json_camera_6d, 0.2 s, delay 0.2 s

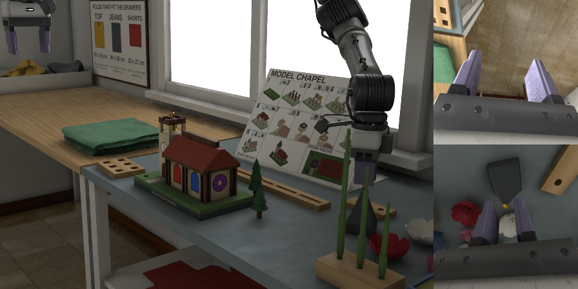R 304 66 1082, 0 97 26, 39 -24 89, 24. L -434 -223 1221, -1 97 25, -80 15 -58, 62. Base. Camera 459, 1 -97 -26
{"right": {"position": [0.304, 0.066, 1.082], "rotation": [-0.919, -0.106, 0.380, 0.395, -0.239, 0.887], "gripper": 0.024}, "left": {"position": [-0.434, -0.223, 1.221], "rotation": [0.600, 0.209, -0.772, -0.800, 0.146, -0.582], "gripper": 0.062}, "base": [0.000, 0.000, 0.000]}

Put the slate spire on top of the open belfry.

{"right": {"position": [0.304, 0.082, 1.087], "rotation": [-0.919, -0.106, 0.380, 0.395, -0.239, 0.887], "gripper": 0.024}, "left": {"position": [-0.434, -0.222, 1.221], "rotation": [0.600, 0.209, -0.772, -0.800, 0.146, -0.582], "gripper": 0.062}, "base": [0.000, 0.000, 0.000]}
